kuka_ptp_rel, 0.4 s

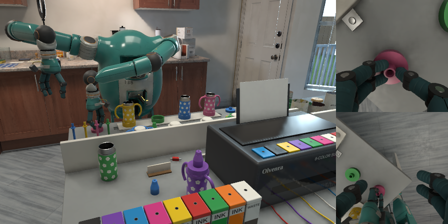R joints 75 105 -57 119 -74 87 -9, 358 -396 221, 0 0 -100, -72 -70 0, 73, tips 0 -46 146, 12 45 147, -12 45 146. L joints 100 -11 -83 63 -96 79 55, 305 -244 30, 0 -1 -100, 77 -64 0, 9, tips 0 13 145, 12 -13 146, -12 -13 146. Torso joints 470. Base. Camera 1417 -265 491, -88 31 -35, 33 94 0

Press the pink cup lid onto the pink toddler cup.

R: GRIP(73.7)
L: PTP_REL {A1 6.91, A2 3.49, A3 6.44, A4 4.73, A5 4.45, A6 5.93, A7 1.97}
L: GRIP(0.0)
